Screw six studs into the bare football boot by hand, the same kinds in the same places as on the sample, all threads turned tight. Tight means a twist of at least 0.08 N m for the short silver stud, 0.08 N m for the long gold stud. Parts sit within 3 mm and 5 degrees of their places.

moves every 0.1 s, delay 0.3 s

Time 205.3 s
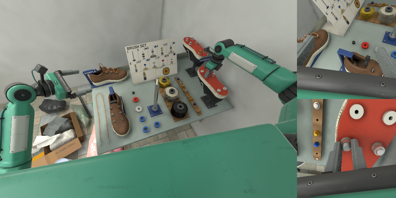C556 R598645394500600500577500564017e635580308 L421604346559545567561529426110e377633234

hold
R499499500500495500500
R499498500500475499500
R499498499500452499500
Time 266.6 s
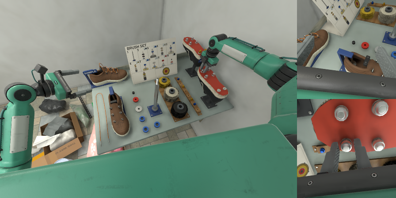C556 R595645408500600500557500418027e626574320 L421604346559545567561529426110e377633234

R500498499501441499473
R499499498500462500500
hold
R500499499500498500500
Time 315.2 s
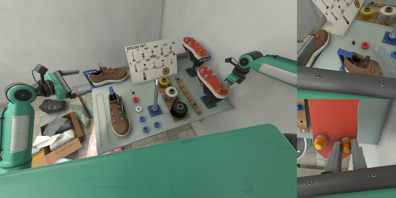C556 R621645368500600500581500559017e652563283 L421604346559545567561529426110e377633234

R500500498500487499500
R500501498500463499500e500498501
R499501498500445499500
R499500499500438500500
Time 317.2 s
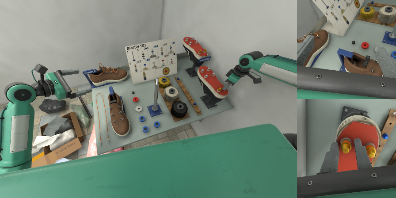C556 R621645368500600500443500418027e653562283 L421604346559545567561529426110e377633234

R500499499500437499500
R500499499500437499500
R500498499500438499500
R499498499501438499500
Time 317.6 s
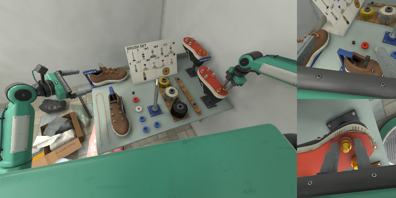C556 R621645368500600500529500404027e653563284 L421604346559545567561529426110e377633234

R499499499501438499500e500497502
R499499498500438499500
R499498499500451499473
R499499499500475500500
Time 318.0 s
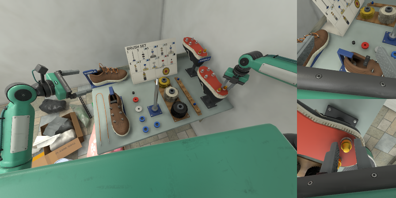C556 R621645368500600500593500463027e653562283 L421604346559545567561529426110e377633234

R499499499500493500500
hold
R499499499500514500500
R499499499500537501500
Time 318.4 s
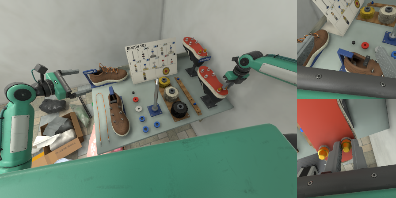C556 R621645368500600500598500518018e653562284 L421604346559545567561529426110e377633234

R499499499500555501500
R499499499500561501500
R499499499501562501500
R499499499501563501500
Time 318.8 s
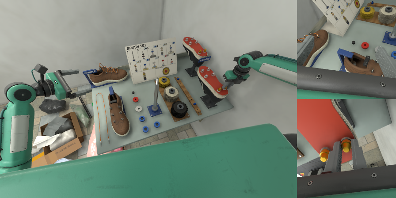C556 R621645368500600500599500484018e653562284 L421604346559545567561529426110e377633234

R499499499500563501500
R500499499500562501500
R500499499500562501500e499499503
R500499498501562501500
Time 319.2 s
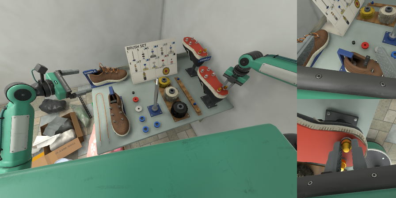C556 R621645368500600500549500413018e653562284 L421604346559545567561529426110e377633234

R500499498501563501500
R500499498500563501500
R500499498500562501500
R499499498500562501500
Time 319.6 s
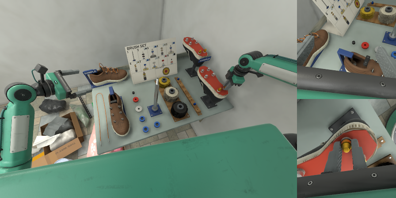C556 R621645368500600501463500407018e653562283 L421604346559545567561529426110e377633234

R499499498500562501500
R499499498499562501500e499499503
R499499498500562502500
R499499498500563501500
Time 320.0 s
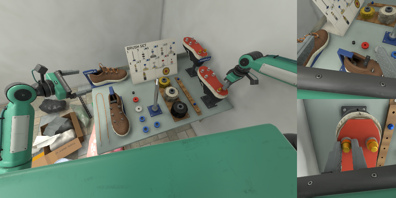C556 R621645368500600501404501472018e653563283 L421604346559545567561529426110e377633234

R499499498500563501500
R499498498500562501500
R499498498500562502500
R499498498501562502500
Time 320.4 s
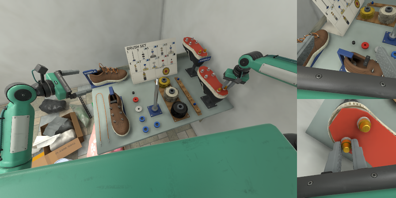C556 R622645368501600500418500557018e653563283 L421604346559545567561529426110e377633234

R499499498501562501500
R499499498500563501500e499498504
R499499498500563501500
R499498499500562501500
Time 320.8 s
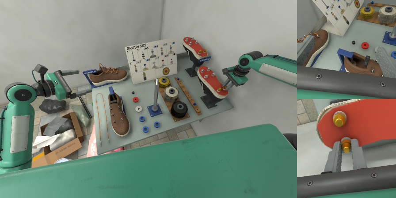C556 R621645368500600500493500600018e653563283 L421604346559545567561529426110e377633234

R499498499500549500500
R499498499500525500500
hold
hold
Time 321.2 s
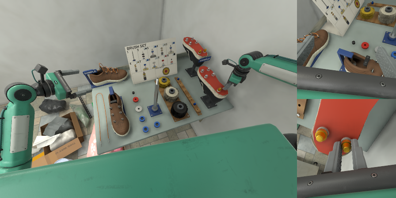C556 R622645368500600500573500569018e653562284 L421604346559545567561529426110e377633234

R499498499500500500510
R499498499500500500509
hold
hold
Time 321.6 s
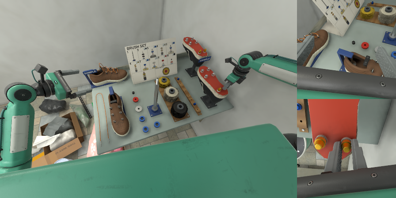C556 R622645368500600500581500559018e653562284 L421604346559545567561529426110e377633234

R499499499500496500500
R499499499500475500500
R500499498500453500500
R500499498500441499500
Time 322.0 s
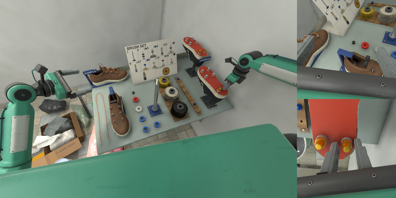C556 R621645368500600500580500559027e653562284 L421604346559545567561529426110e377633234

R499499498501438499500
R499499499500437499500
R500498499500437499500
R499499499500438499500
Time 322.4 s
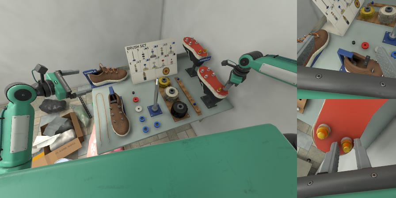C556 R621645368500600500527500596027e653563283 L421604346559545567561529426110e377633234

R499499499500438499500e499497504
R499499499500438499500
R500498499500438499500
R499499498500437499500
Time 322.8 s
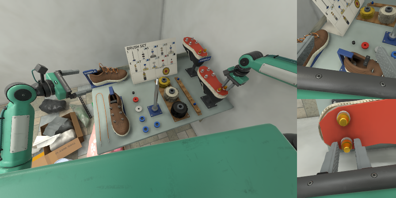C556 R621645368500600500441500581027e653562283 L421604346559545567561529426110e377633234

R499498499500437499500
R499498499500438499500
R499499499500438499500
R499499499500438499500
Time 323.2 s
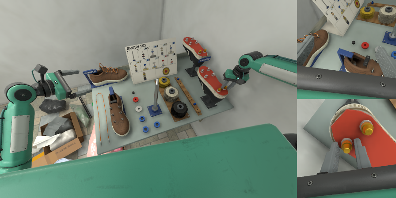C556 R621645368500600501400500504027e653562283 L421604346559545567561529426110e377633234

R500499499500438499500
R500499499500438499500
R499499499500438499500
R499498499500437499500e499498504
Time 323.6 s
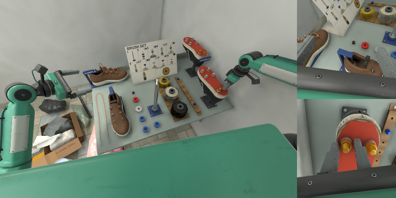C556 R621645368500600500434500425027e653562283 L421604346559545567561529426110e377633234

R499498499500437499500
R499498499500438499500
R499499498500438499500
R500499498500438499500
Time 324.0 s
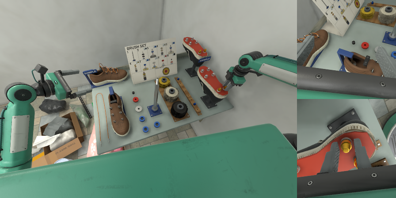C556 R621645368500600500518500402027e653562284 L421604346559545567561529426110e377633234

R500499499500438499500
R499499499500438499500
R499499499500441499473
R499498499500462500500
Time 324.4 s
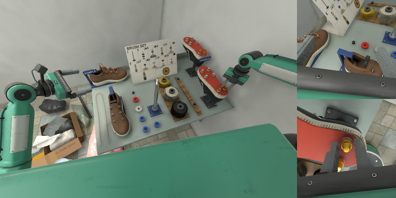C556 R621645368500600500588500452027e653562284 L421604346559545567561529426110e377633234

hold
R499498499501498500500
R499498499501504500500
R499498499500525500500
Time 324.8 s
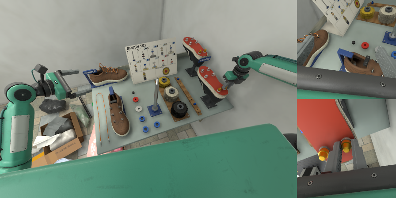C556 R621645368500600500598500517017e653562284 L421604346559545567561529426110e377633234

R499498499500548501500e499499503
R499498499500560501500
R499498499501562501500
R499498499501562501500
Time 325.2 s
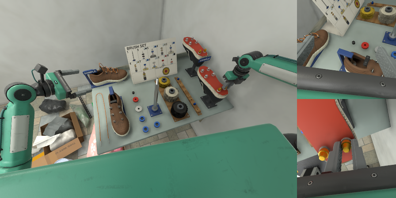C556 R621645368500600500600500494017e653562284 L421604346559545567561529426110e377633234

R499498499500562501500
R499498499500562501500
R499498499501562501500
R500498498501562501500e500498501
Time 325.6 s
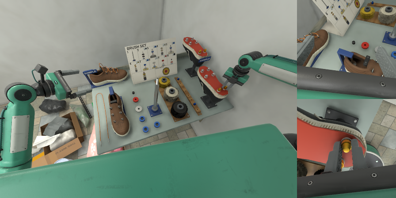C556 R621645368500600500558500419017e653563284 L421604346559545567561529426110e377633234

R500498498501563501500
R500498498500563501500
R499498498500562501500
R499498498500562501500
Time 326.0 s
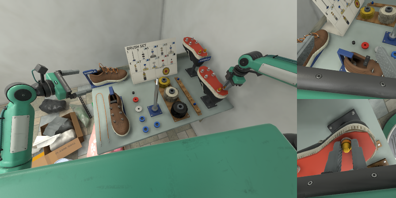C556 R621645368500600500473500404017e653562283 L421604346559545567561529426110e377633234

R499498498500562501500
R499498498500563501500
R499498498500563501500e499500503
R499498498500562501500
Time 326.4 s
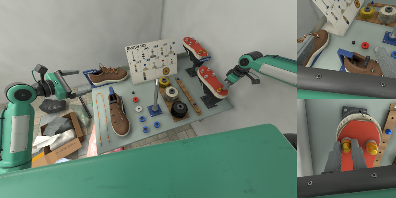C556 R621645368500600500408500461017e653563283 L421604346559545567561529426110e377633234

R499498498500562501500
R499498498500562501500
R499498498500562502500
R499498498501563502500
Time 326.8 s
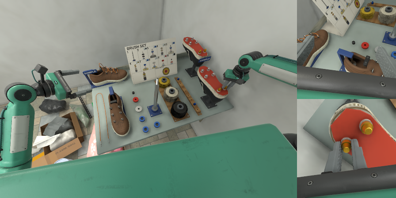C556 R621645368500600500412500547017e653563283 L421604346559545567561529426110e377633234

R499498498501563501500e500498501
R499498498501562501500
R499498498500562501500
R499498498500562501500
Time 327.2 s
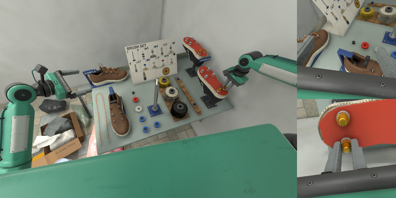C556 R621645368500600500483500598017e653563283 L421604346559545567561529426110e377633234

R499499498500558501500
R499498499501538500500
hold
R499498499500503500500
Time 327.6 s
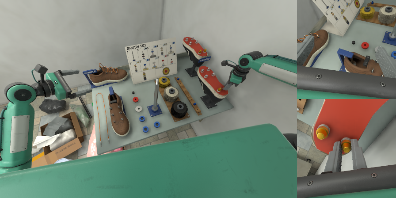C556 R621645368500600500565500576017e653563283 L421604346559545567561529426110e377633234

R499498499500500500500
hold
R499498499500500500510
hold
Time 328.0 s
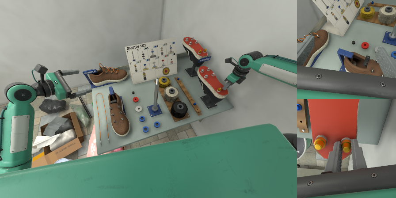C556 R621645368500600500581500558017e653563283 L421604346559545567561529426110e377633234

hold
hold
R500499498500496500500
R500499498500477499500
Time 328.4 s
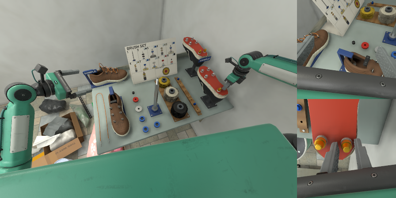C556 R621645368500600500581500558027e653563283 L421604346559545567561529426110e377633234

R499499499500457499500
R499499499500447499500
R499499499500445500500e500497501
R499498499500444500500
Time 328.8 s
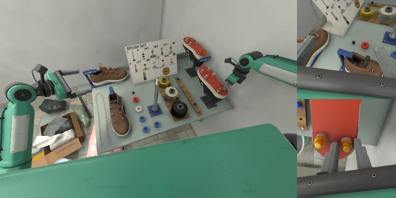C556 R622645368500600500567500575027e653563283 L421604346559545567561529426110e377633234

R499498499500444499500
R499499498500444499500
R499499499500444499500
R500499499500445499500
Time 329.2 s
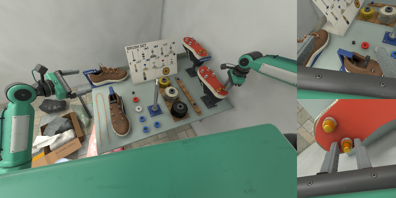C556 R621645368500600500493500600027e653562284 L421604346559545567561529426110e377633234

R500499499500445499500
R500498499500444499500
R499498499500448500473
R499499499500466500500
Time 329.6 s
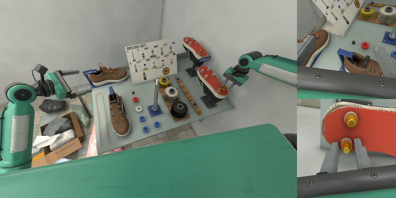C556 R621645368500600500424500565027e653563283 L421604346559545567561529426110e377633234

hold
hold
R499499499500504500500
R499499499500522500500
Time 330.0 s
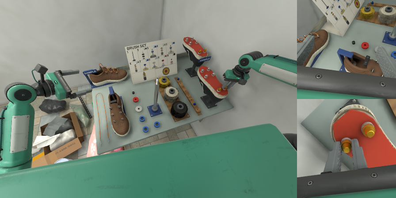C556 R621645368500600500401500510018e653563283 L421604346559545567561529426110e377633234

R499499499500543500500e499497504
R499499499500554500500
R499499499500555501500
R499499499500555501500
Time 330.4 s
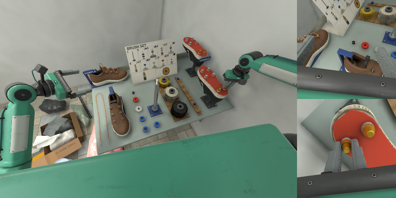C556 R621645368500600500405500530018e653562284 L421604346559545567561529426110e377633234

R500499499500556501500
R500499499501556501500
R500499499501556501500
R500499499501556501500
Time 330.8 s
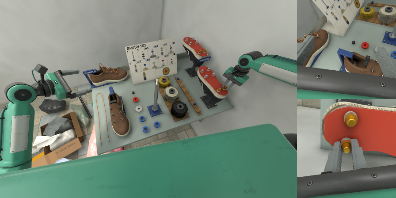C556 R621645368500600500455500589018e653562284 L421604346559545567561529426110e377633234

R500499499500556501500
R499499498500556500500
R499499499500553500500
R499499499501534500500
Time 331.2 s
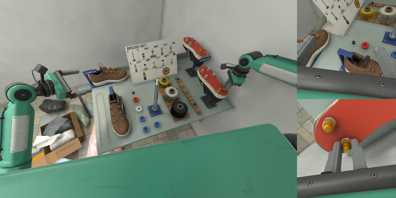C556 R622645368500600500533500594018e653563283 L421604346559545567561529426110e377633234

R499499498500514500500
R499499498500503500500
hold
R499499499500500500510
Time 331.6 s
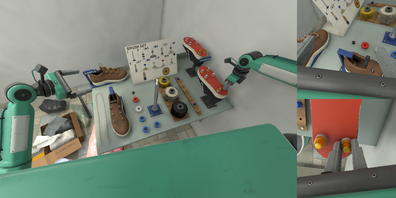C556 R621645368500600500580500560018e653563283 L421604346559545567561529426110e377633234

R499499499500500500509
hold
hold
R500496499
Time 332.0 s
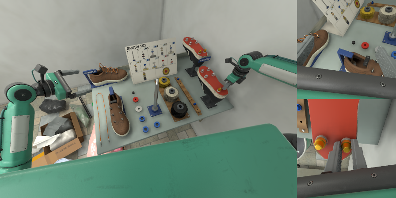C556 R621645368500600500581500559028e653563283 L421604346559545567561529426110e377633234

R500486498
R499475499501499500504
R499473500505495498500
R501476501509489494511
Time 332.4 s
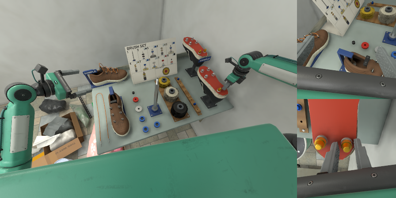C556 R622643368500600500581500559027e653563283 L421604346559545567561529426110e377633234

R502472504515481488500
R503466506520475483508
R504466508522472479500
R505472509520473478503
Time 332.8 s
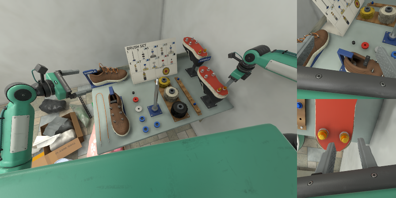C556 R622633369507599513570485570039e655559278 L421604346559545567561529426110e377633234

R503483508515479481500
R502492505510487486500
R501497502505494493500
R500498500502498498500
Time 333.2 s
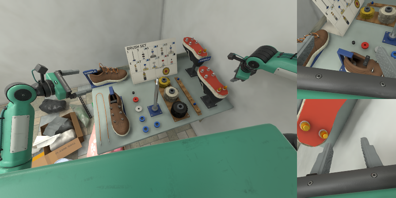C556 R624622374523586546532449580050e658554269 L421604346559545567561529426110e377633235

hold
hold
hold
hold
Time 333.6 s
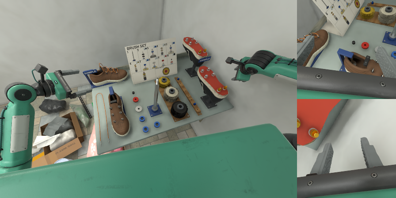C556 R624621374526582551524443579050e658553268 L421604346559545567561529426110e377633234

hold
hold
hold
hold
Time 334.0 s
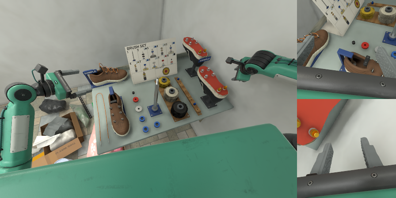C556 R625621374526582551525443579050e658553268 L421604346559545567561529426110e377633234

hold
hold
hold
